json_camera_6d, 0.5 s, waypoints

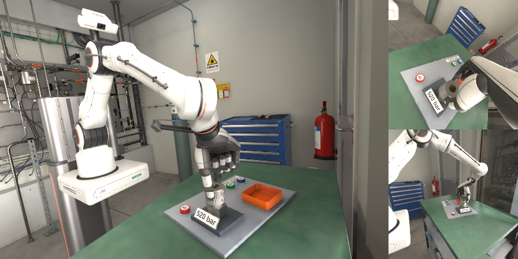R 59 168 557, 11 99 13, 37 -16 91, 36, tips 20 27 177, 21 103 178, 9 65 89, -14 61 80, -31 59 72. Base. Camera 364, -10 -98 -14
{"arm": {"position": [0.059, 0.168, 0.557], "rotation": [-0.922, 0.046, 0.385, 0.373, -0.164, 0.913], "gripper": 0.036, "thumb": [0.020, 0.027, 0.177], "index": [0.021, 0.103, 0.178], "middle": [0.009, 0.065, 0.089], "ring": [-0.014, 0.061, 0.080], "little": [-0.031, 0.059, 0.072]}, "base": [0.000, 0.000, 0.000]}

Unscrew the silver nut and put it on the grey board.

{"arm": {"position": [0.060, 0.168, 0.556], "rotation": [-0.206, -0.115, 0.972, 0.972, -0.135, 0.190], "gripper": 0.040, "thumb": [0.021, 0.024, 0.177], "index": [0.021, 0.107, 0.178], "middle": [0.009, 0.064, 0.091], "ring": [-0.014, 0.061, 0.080], "little": [-0.030, 0.059, 0.073]}, "base": [0.000, 0.000, 0.000]}
